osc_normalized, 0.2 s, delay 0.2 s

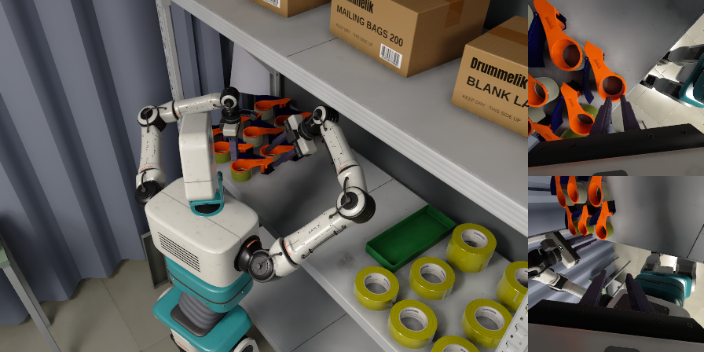R 366 -23 263, -20 63 -75, -40 -75 -52, 46. L 436 216 108, 0 0 -100, -85 -53 0, 20. Base. Camera -643 -811 1301, 58 48 -66, 61 -79 -3

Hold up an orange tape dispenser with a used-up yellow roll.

[0.074, -0.036, 0.029, 0.176, 0.093, -0.086, 0.28, 0.000, 0.000, 0.000, 0.000, 0.000, 0.000, 0.69, 0.000, 0.000, 0.000]
